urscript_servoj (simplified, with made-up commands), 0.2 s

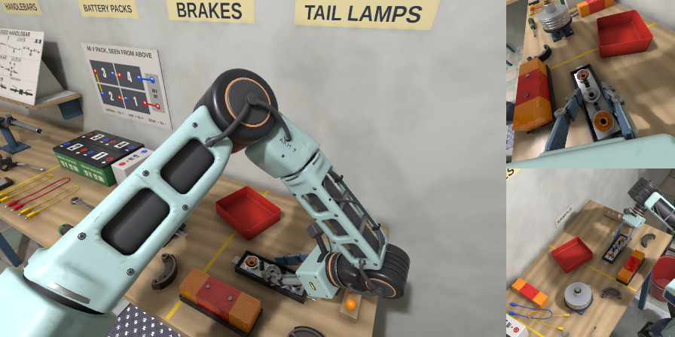R joints -13 65 -43 103 81 90 12, 475 50 43, -3 76 -65, 100 5 1, 49. Torso joints 387. Camera 135 -193 608, 61 57 -55, 68 -73 -1
servoj([-0.2265, 1.1258, -0.7478, 1.7933, 1.4120, 1.5709, 0.2173])
rq_move(165)
set_torso([0.387])

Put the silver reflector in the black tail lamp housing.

servoj([-0.2333, 1.0999, -0.7574, 1.8102, 1.4007, 1.5682, 0.2042])
